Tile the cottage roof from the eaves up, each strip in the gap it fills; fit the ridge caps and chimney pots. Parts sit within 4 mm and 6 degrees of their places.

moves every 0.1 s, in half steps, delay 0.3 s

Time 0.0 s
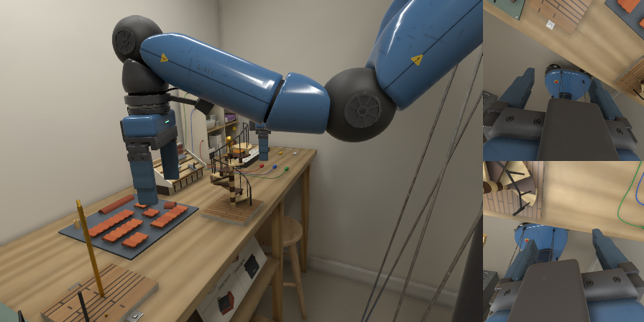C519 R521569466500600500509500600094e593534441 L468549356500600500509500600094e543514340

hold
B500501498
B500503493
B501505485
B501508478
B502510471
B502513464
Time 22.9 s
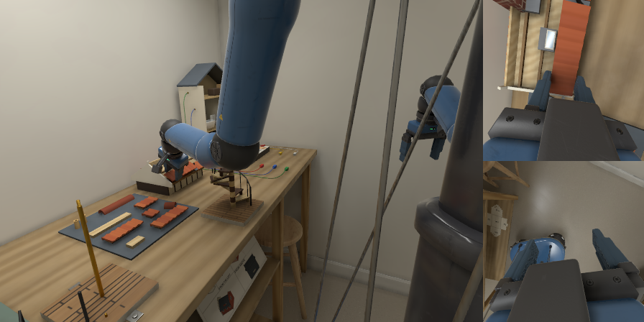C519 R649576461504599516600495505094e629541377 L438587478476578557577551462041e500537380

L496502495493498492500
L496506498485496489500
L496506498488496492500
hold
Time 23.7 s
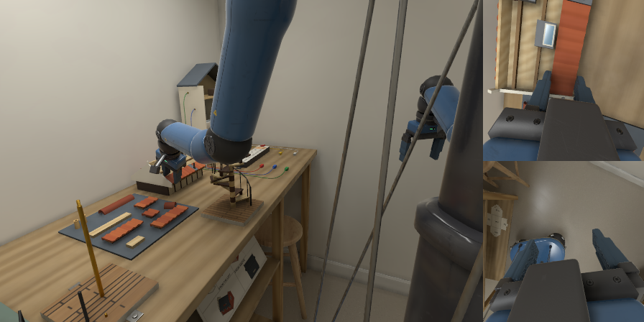C519 R649576461504599516600495505094e629541377 L437590478480583551581544460041e497535384

L497500497500500500510
L497500497500500500507
hold
hold
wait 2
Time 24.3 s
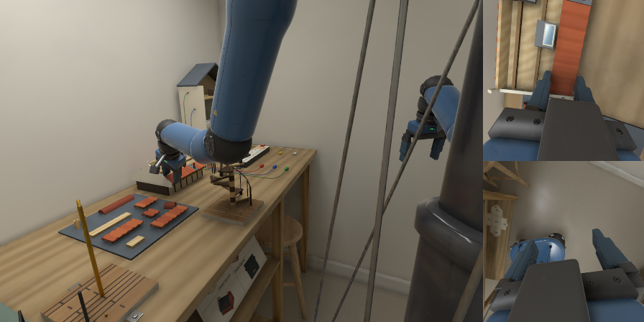C519 R649576461504599516600495505094e629541377 L437590478481583552581544460041e497535384

hold
hold
hold
hold
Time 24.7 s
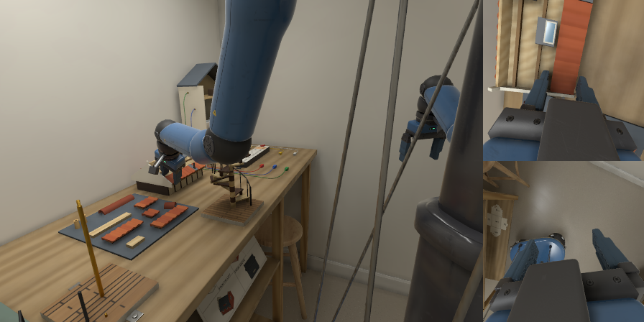C519 R649576461504599516600495505094e629541377 L436590477481583552581544460048e497535384

L501500502
hold
hold
hold
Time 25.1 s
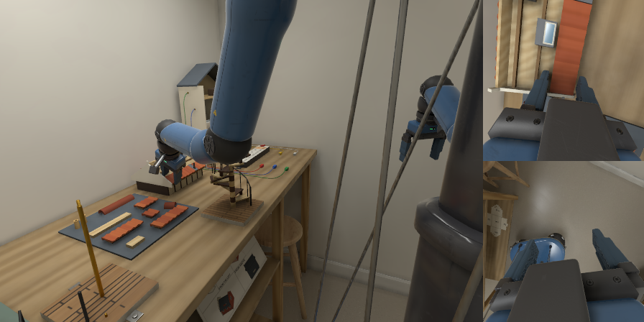C519 R649576461504599516600495505094e629541377 L437590478481583552581544460048e497535384

L510478494
L518460481499500498508
L508464454496500493500
L491476428494500487500
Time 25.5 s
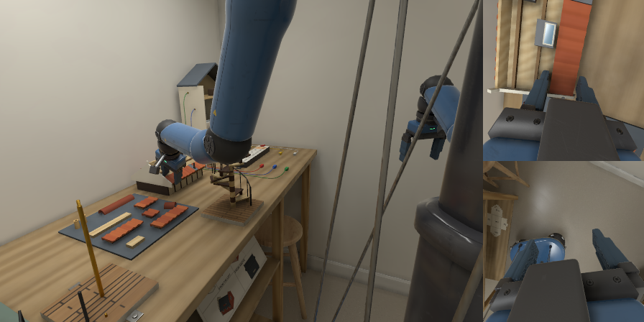C519 R649576461504599516600495505094e629541377 L437589478481583552581544460048e497535384

L479492412491500484500
L471504406490500482500
L467512404489500478500
L467512404489500478500
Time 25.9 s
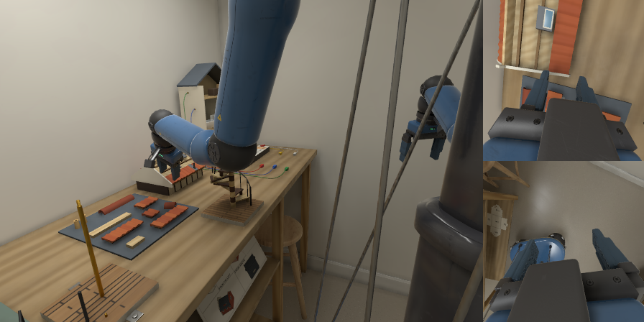C519 R649576461504599516600495505094e629541377 L438582466486586549583537459053e499537379

L467512404489500478500
L467514404489500478500
L467516407487502479500
L471518414490502482500
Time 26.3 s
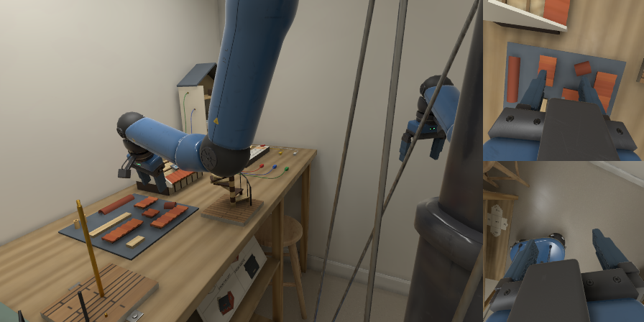C519 R649576461504599516600495505094e629541377 L431585444500591542588520456056e496537373

L475520432492500488500
L482522452493500492500
L492514475
hold
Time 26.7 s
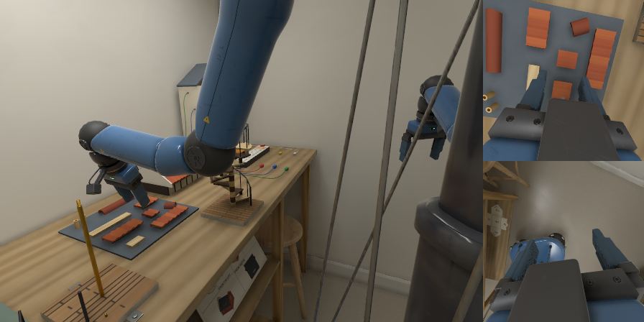C519 R649576461504599516600495505094e629541377 L424589424515592535589503455056e489536370

hold
hold
L500520500500498500500
L500538500
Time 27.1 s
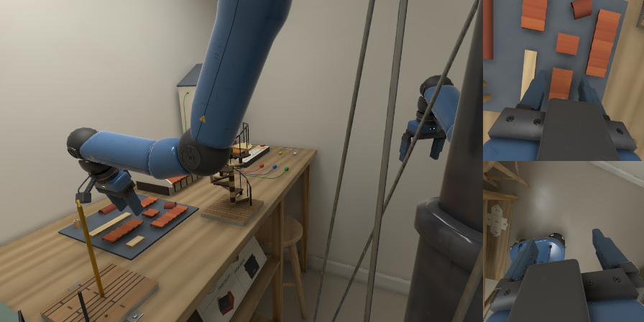C519 R649576461504599516600495505094e629541377 L422591420517593533589500455056e486535369

L500538500
L498530501
L500520500
L500510500500500500460
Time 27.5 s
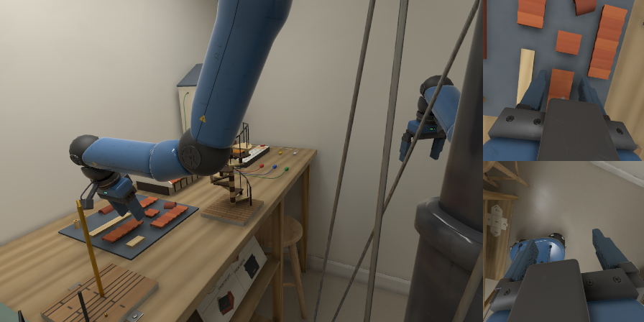C519 R649576461504599516600495505094e629541377 L423596420517593533590500455056e486535369

L500504500500500500460
L500502500500500500460
hold
L500500500500500500460
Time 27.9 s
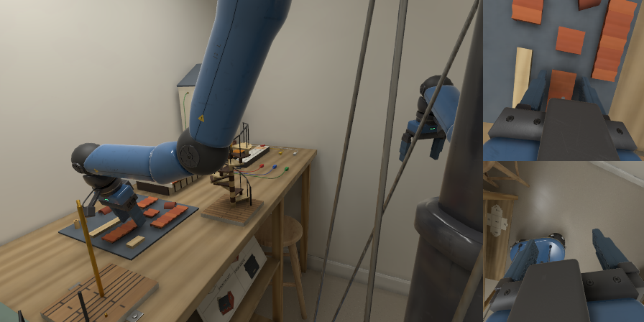C519 R649576461504599516600495505094e629541377 L422600420517593533589500455056e486535370

L500498500500500500490
L500498500500500500490
L500500500500500500490
hold
hold
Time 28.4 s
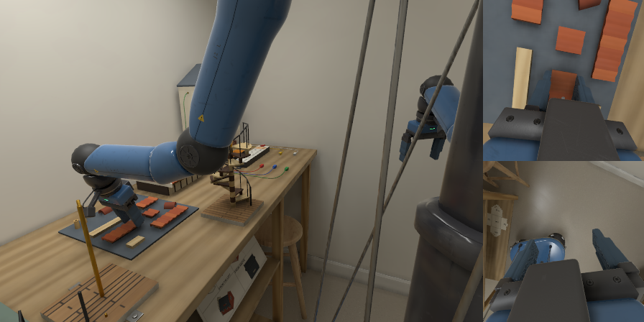C519 R649576461504599516600495505094e629541377 L422601420517593533589500455041e486535370

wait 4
L499498498
hold
hold
hold
L500476500
L501450504
L502440530503500503500
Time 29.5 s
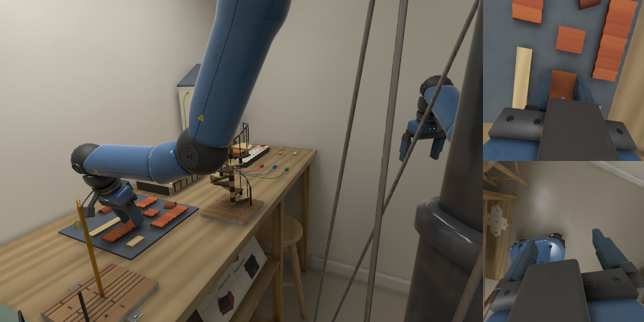C519 R649576461504599516600495505094e629541377 L422601420517593533589500455041e485535370

L504442563504500507500
L506450583504500510500
L506458595505500512500
L509464598506500513500
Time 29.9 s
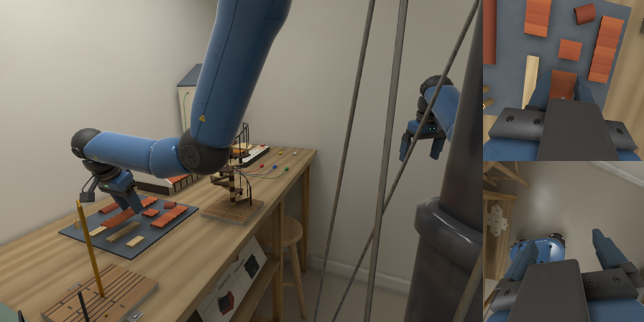C519 R649576461504599516600495505094e629541377 L422590424515593534590502456041e486535370

L511468599507500515500
L514470599507500515500
L520474599507500515500
L524478598507498518500
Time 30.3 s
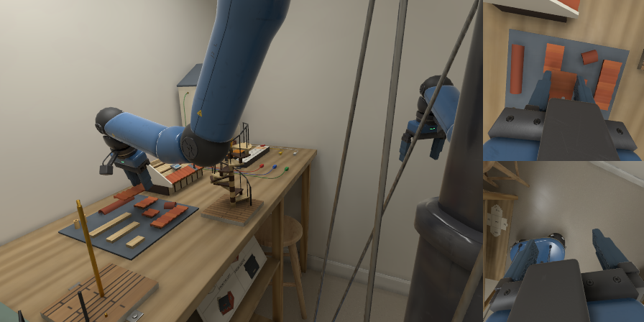C519 R649576461504599516600495505094e629541377 L424581446506593537589512456041e486533377

L529482597507498518500
L534486597507500515500
L537488598507500515500
L542492594506500516500
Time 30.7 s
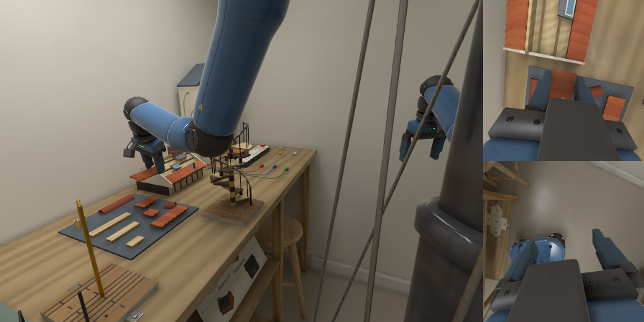C519 R649576461504599516600495505094e629541377 L428576468494591542587525457041e487531386

L546496593506500516500
L549500590507500515500
L550502589507500515500
L551506586506500513500
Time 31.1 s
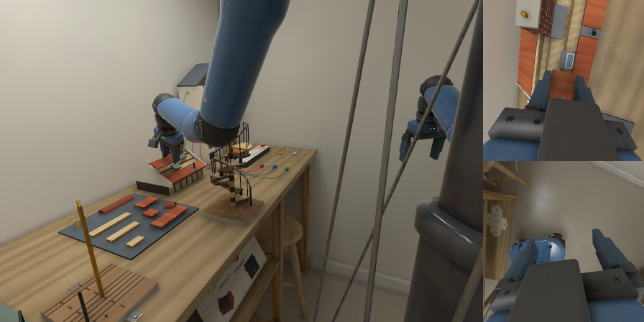C519 R649576461504599516600495505094e629541377 L437574490484587546583537459041e491528395

L550512579504500510500
L539518564504500507500
L525520544502500506500
L511512522
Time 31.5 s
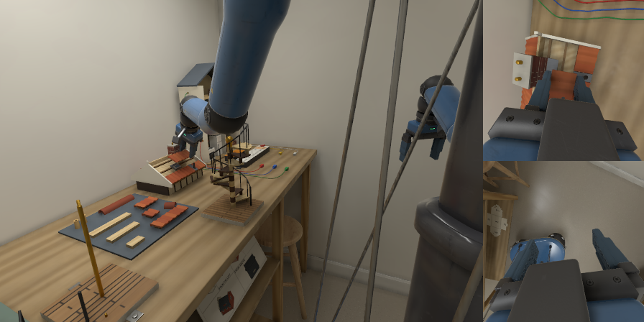C519 R649576461504599516600495505094e629541377 L448575510475583550579548461041e495523406

hold
hold
hold
hold
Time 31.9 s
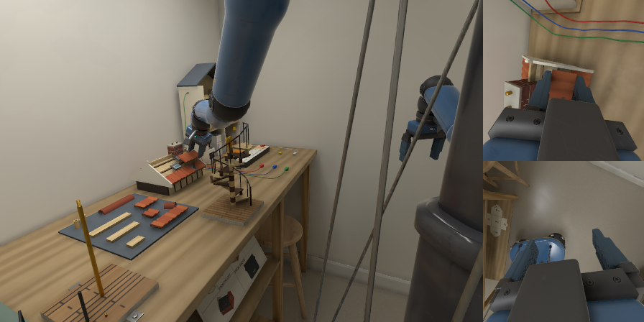C519 R649576461504599516600495505094e629541377 L453579518472581551577551461041e497517414

L500500500
L498508501
L493520504501500502500
L491524505
L493520504
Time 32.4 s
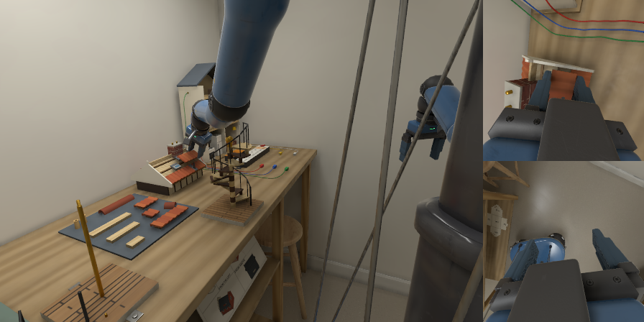C519 R649576461504599516600495505094e629541377 L453579518472581551577551461041e497517414

L495512504
L500504506
L501502507500502494500
L498506504501504483500
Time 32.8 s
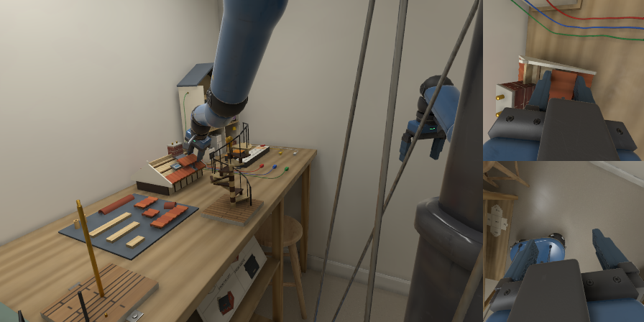C519 R649576461504599516600495505094e629541377 L451583519471581551577552462041e495515417

L497506503500504482500
hold
hold
hold
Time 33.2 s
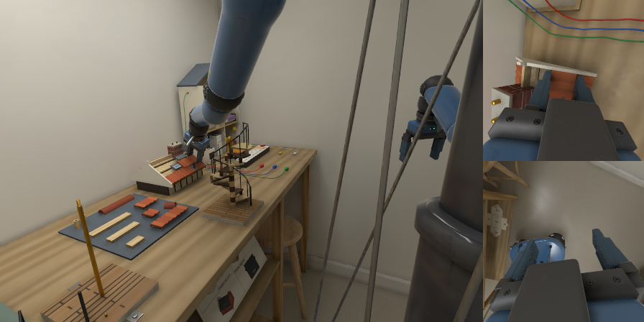C519 R649576461504599517600495505094e629541377 L451585520477582552579547461041e493511419

L501502502502500499510
L501502502502500499507
hold
hold
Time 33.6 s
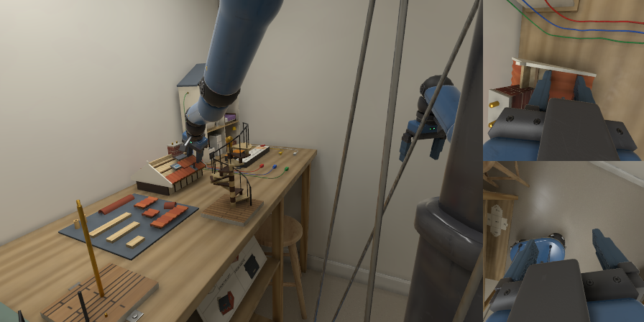C519 R649576461504599516600495505094e629541377 L451585520480583552580544460041e491509421

hold
hold
hold
hold
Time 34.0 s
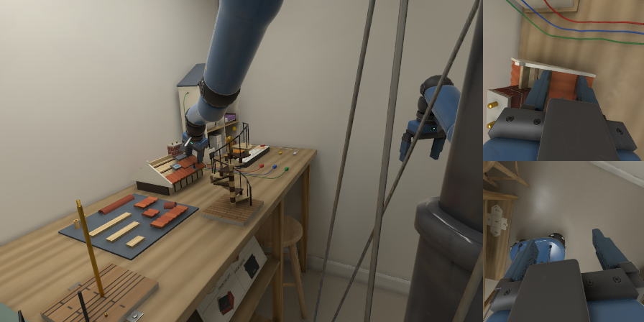C519 R649576461504599516600495505094e629541377 L451585521481583552581544460048e491509421

L505488496
L510478494500500500508
L515476493
L515476495
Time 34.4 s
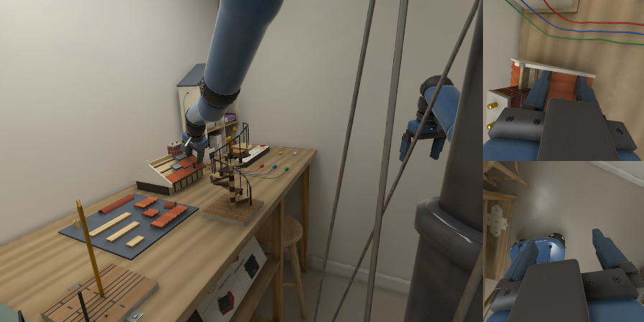C519 R649576461504599516600495505094e629541377 L451585521481583552581544460048e491509421

L509486498
hold
hold
hold
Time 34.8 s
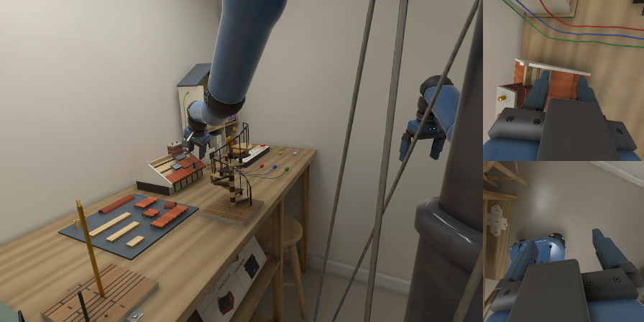C519 R649576461504599516600495505094e629541377 L454580519481583552581544460050e494515416

hold
hold
R502498499 L502496499
R502490499e499490498 L500488500e502492499
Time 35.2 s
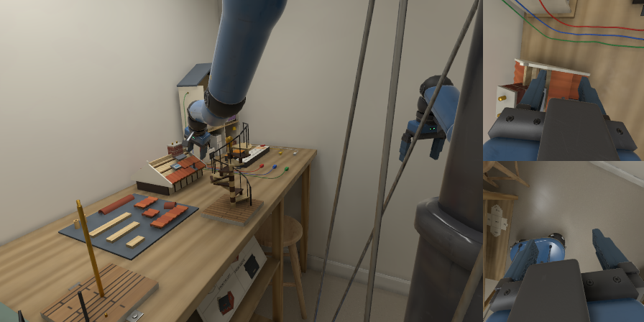C519 R649576461504599516600495505094e629541377 L454580519481583552581544460056e494515416

R500474500e499474498 L500474500e500474500
R500460500e500462500 L499460498e500462500
R500454500e500458500 L500454497e502460499
R499456498e500458500 L500456497e500460500
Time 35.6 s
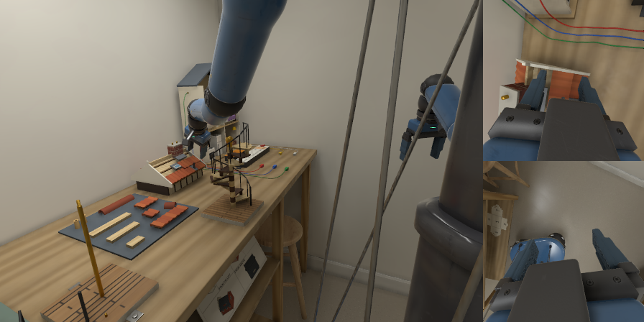C519 R649574461504599516600495505094e629540377 L454578519481583552581544460056e494515416

R500466500e499460496 L500464500e500458503
R500482500e499476496 L500482500e500474503
hold
R500500500
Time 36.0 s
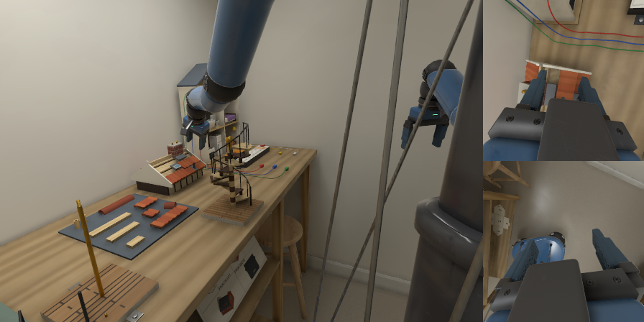C519 R649564461504599517600495505094e629531377 L454568519481583552581544460056e494506416

hold
hold
L490494479497500500500
L478492456495500497500
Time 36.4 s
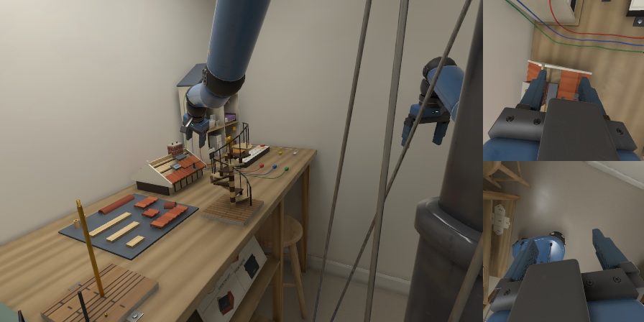C519 R649563461504599516600495505094e629528377 L454567519481583552581544460056e494503416

L465492435493498492500
L456492422489498491500
L454496413488500489500
L452500412487500488500
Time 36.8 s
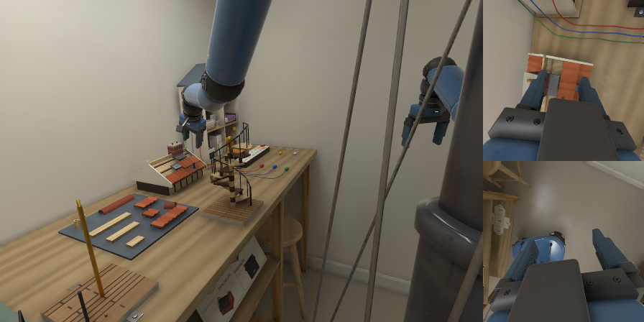C519 R649563461504599516600495505094e629528377 L450566513482585550582541459056e494506412

L453506409484498488500
L453510409483498486500
L454516410483498486500
L454518410483498486500
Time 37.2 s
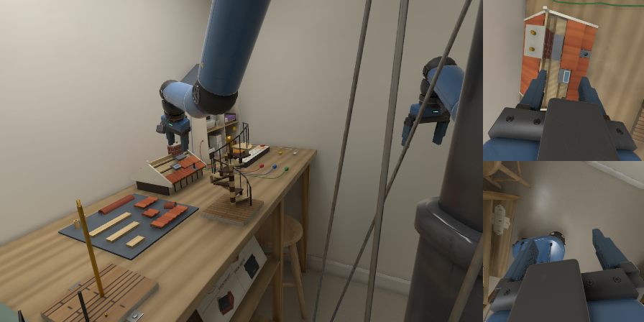C519 R649563461504599516600495505094e629528377 L440566493489590542585530457056e490511402

L454524410484498485500
L454528413485498486500
L456530416485498489500
L459530422488498492500
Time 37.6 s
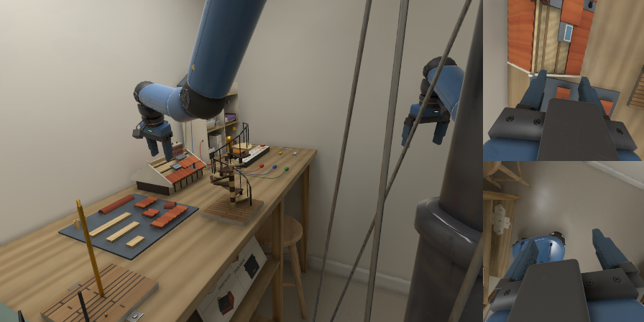C519 R649563461504599516600495505094e629528377 L430569473499596530588515455056e484512396

L466528437491500492500
L475522453495500494500
L486512475
hold
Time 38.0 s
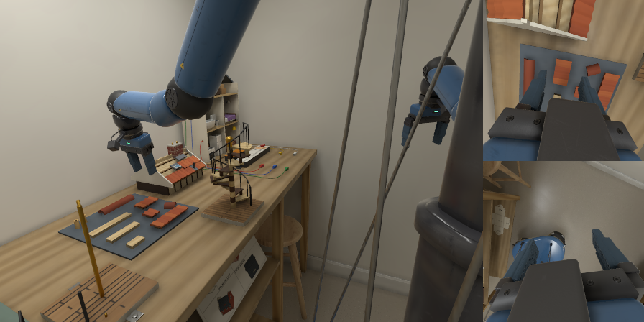C519 R649563461504599516600495505094e629528377 L421576455507598521589503455056e478512392

L500498500498500501500
L501498502
L501500502
R500510500e499510498 L500510500e500510500
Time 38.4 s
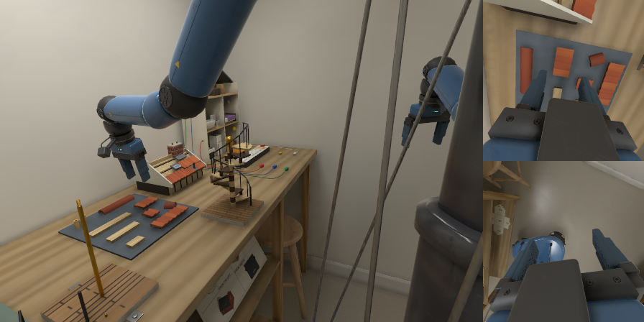C519 R649563461504599516600495505094e629528377 L418579450509598519589500455056e475511390

R500526500e499528498 L500526500e500528500
R500538500e499540498 L500540500e500540500
R500544500e500542497 L500544500e500542500
R500544500e500540497 L500542500e500540500
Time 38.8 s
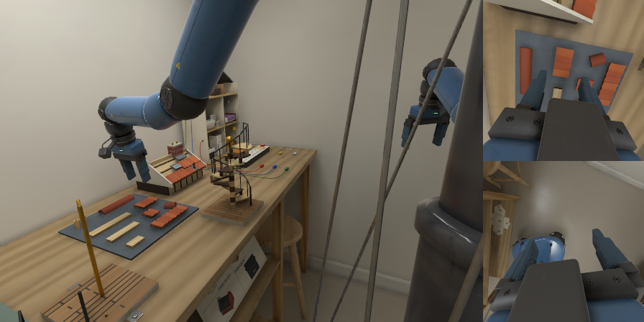C519 R649565461504599516600495505094e629529377 L418581450509598519589500455056e475512390

R500534500e500540500 L500532500e500540500
R500516500e500526500 L500516500e500526500
hold
hold
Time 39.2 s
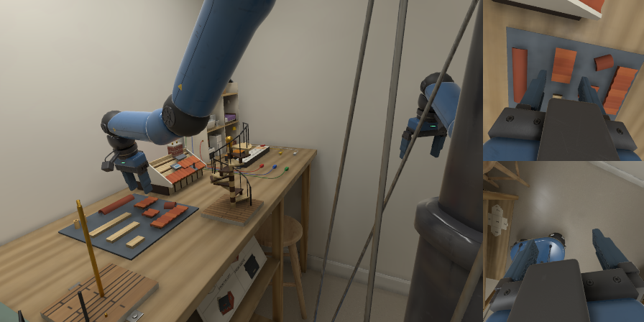C519 R649575461504599516600495505094e629538376 L418590450509598519589500455056e475520390

hold
hold
L500522500
L500542500
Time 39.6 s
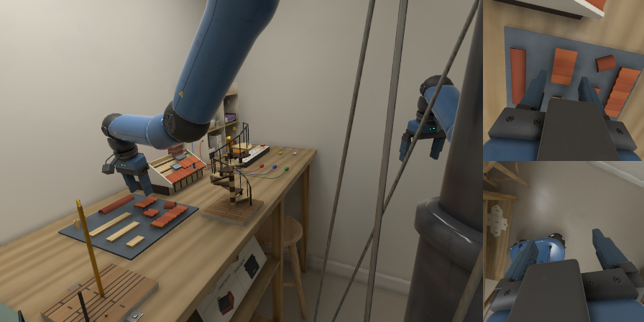C519 R649576461504599517600495505094e629541377 L418591450509598519589500455056e475524390

L500540500
L498530501
L500520500
L502510499500500500460
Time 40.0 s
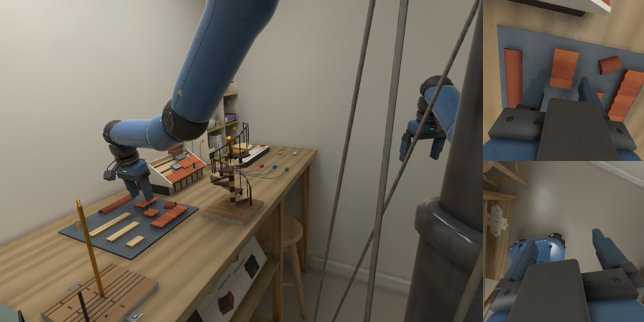C519 R649576461504599516600495505094e629541377 L418597451509598519589500455056e475523391

L502504499500500500460
L500502500500500500460
hold
L499500498500500500460
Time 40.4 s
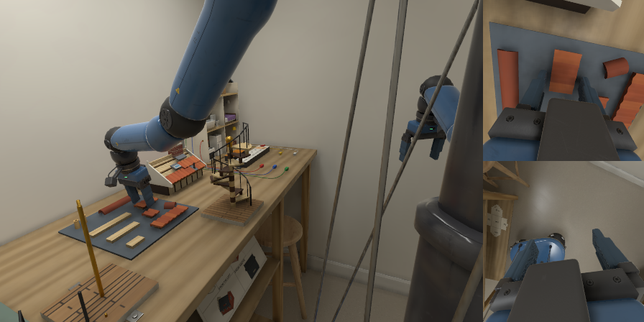C519 R649576461504599516600495505094e629541377 L418601451509598519589500455056e473522392

L499500498500500500490
L500500500500500500490
L500500500500500500490
hold
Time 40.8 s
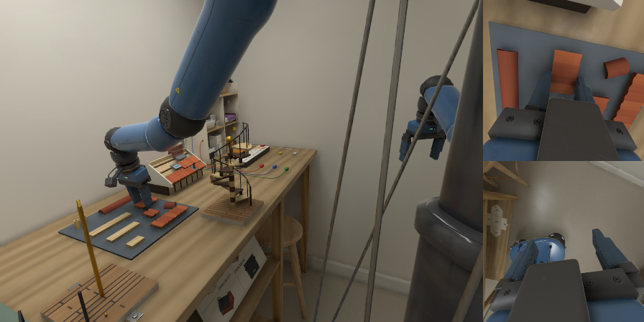C519 R649576461504599516600495505094e629541377 L418601451509598519589500455041e473521392

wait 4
L502476499
L500450500501500502500
L497426503507500508500
L500412506512502516500
L511420522515502524500
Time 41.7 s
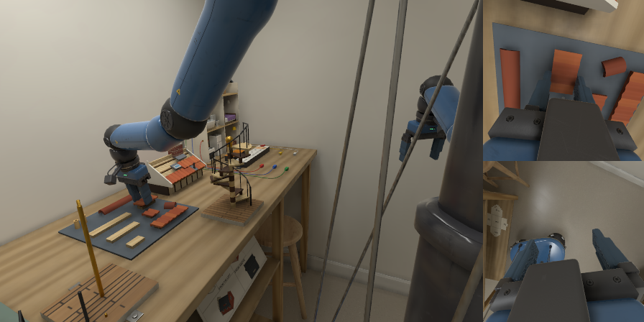C519 R649576461504599516600495505094e629541377 L418598451509598519589501455041e474522391

L525438544519502528500
L536462566522502528500
L544484578521502527500
L548494583519500528500
